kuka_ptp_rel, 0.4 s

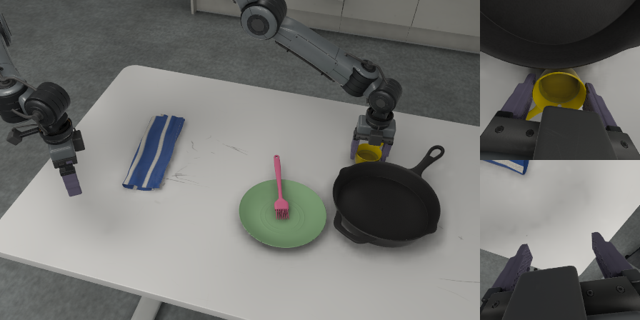R joints -23 1 -10 115 -46 -94 -35, 261 -134 141, 0 0 -100, 100 1 0, 94. L joints 13 21 47 45 -11 -70 -71, 342 640 30, 0 0 -100, -52 -85 0, 72. Torso joints 594. Base. Camera 1113 -48 952, -66 26 -70, 35 94 2

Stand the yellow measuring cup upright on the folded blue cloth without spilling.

R: PTP_REL {A1 -0.02, A2 -0.09, A3 0.09, A4 0.08, A5 -0.02, A6 -0.09, A7 -0.10}
L: PTP_REL {A1 -1.63, A2 4.21, A3 -5.00, A4 -2.79, A5 -14.55, A6 3.06, A7 16.71}
L: GRIP(69.5)
